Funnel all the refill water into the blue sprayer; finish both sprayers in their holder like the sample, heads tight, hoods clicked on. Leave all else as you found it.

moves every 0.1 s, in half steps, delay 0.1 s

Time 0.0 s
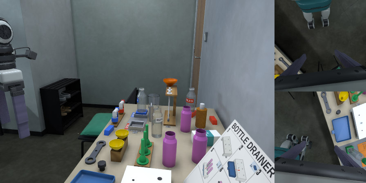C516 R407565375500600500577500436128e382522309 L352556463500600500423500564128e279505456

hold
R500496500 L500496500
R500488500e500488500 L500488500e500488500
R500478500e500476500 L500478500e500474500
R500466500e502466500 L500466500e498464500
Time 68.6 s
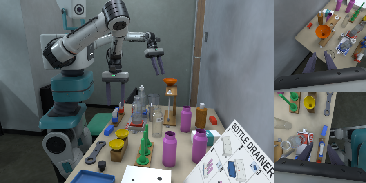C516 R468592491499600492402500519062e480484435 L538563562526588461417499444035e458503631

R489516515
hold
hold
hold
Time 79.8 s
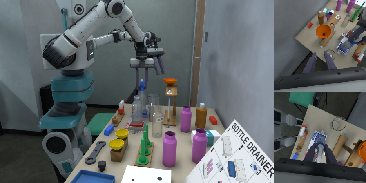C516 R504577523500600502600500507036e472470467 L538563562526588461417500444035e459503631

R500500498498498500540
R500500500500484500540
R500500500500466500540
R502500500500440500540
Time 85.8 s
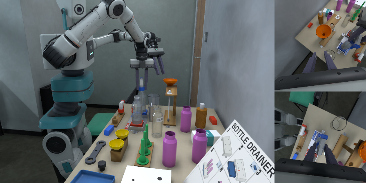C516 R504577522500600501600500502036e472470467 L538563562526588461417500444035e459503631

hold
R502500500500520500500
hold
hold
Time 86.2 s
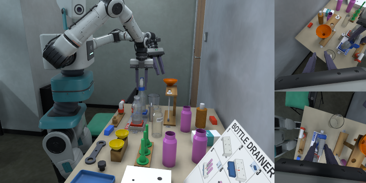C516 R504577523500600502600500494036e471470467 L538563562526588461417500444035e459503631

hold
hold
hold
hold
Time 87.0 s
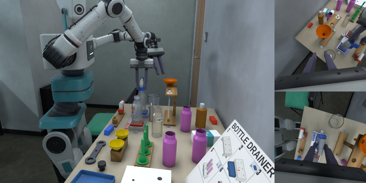C516 R504577523500600502600500493036e471469467 L538563562526588461417500444035e459503631

hold
hold
R500494502
R500480502
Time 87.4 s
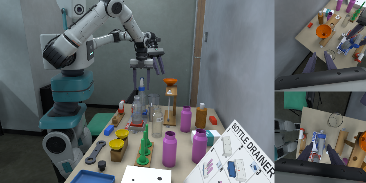C516 R504577522500600502599500488062e471469467 L538563562526588461417500444035e459503631

R500456500
R500430500
R499420494500498500500 L500494498
R493434481498494500500 L499482490
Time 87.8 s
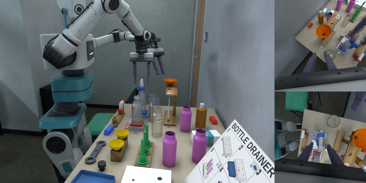C516 R504564522500600502599500488062e467464464 L538563562526588461417500444035e459503631

R486460462498482500500 L501472471
R481486441498460500500 L503472439
R477504427498440500500 L505478414
R478514429498430500500 L505486400
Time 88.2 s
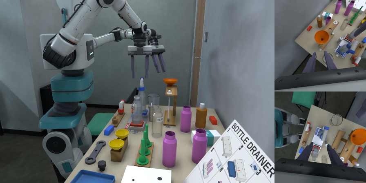C516 R500559508500600500597500523062e464461452 L538557547526589461417500444035e464499625

R480516437498428500500 L505492398e542476438
R481516441498426500500 L505496398
R480518439496426501500 L507498397
R480520439497426503500 L504502396
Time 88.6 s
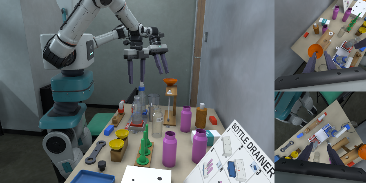C516 R496563497500600499575500566062e465464436 L539556527526589462417500444035e473495610

R481520441499426502500 L504502396
R481518441499426502500 L505502398
R480518439497426503500 L505508400
R481520441497424503500 L504518404e520500416
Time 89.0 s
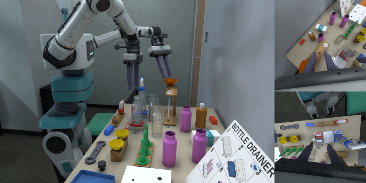C516 R492567484499600498528502596062e465470422 L540557505526589462417500444035e480495592

R479520441499424502500e491544432 L504526418
R478520439499426502500e489550431 L503526448
R481520441499426502500e482544437 L502524477
R481520441497426505500e476538444 L500514494
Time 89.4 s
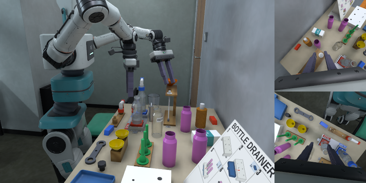C516 R487571471499600497472503596062e461480407 L541563492526589462417500444035e482497581

R481518441497426505500e475548442 L500504500
R481518441499426504500e472558439
R480520439499426504500
R480520439497426505500
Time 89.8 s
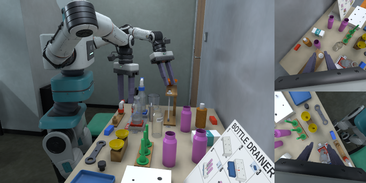C516 R482576456499600495421502561062e454492394 L541563492526588461417500444035e482497581

R480520437497428505500e454560450
R476522432497434505500
R476524432499448504500
R482518447499470502500
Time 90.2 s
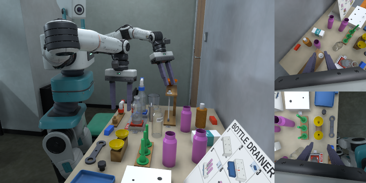C516 R478580443499600494403500524062e442505383 L541563492526588461417500444035e482497581

R489512466498488500500e466538482
R494504485498496500500
hold
hold
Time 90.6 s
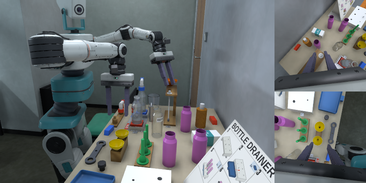C516 R476582439499600493402500518062e437510380 L541563492526588461417500444035e482497581

hold
hold
hold
hold
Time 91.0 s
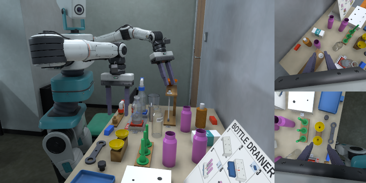C516 R476582439499600493402500519062e437510380 L541563492526588461417500444035e482497581

hold
L500512498
L500524498
L500534498
